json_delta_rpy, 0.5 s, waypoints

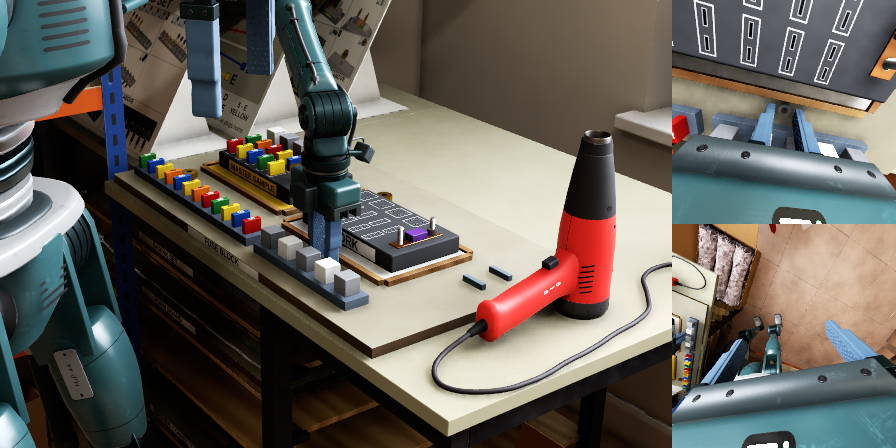R 405 -299 1249, 0 0 -100, 0 -100 0, 110. L 304 318 812, -1 0 -100, 78 -63 -1, 26. Base. Camera 701 -1093 1491, -24 89 -40, 96 26 1

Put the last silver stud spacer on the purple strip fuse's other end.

{"right": {"position": {"x": -0.3, "y": 0.1, "z": 0.0}}, "left": {"position": {"x": 0.0, "y": 0.1, "z": -0.1}, "grip": 0.00}, "base": {"forward": -0.2, "left": -0.1, "turn_left": 0.0}}
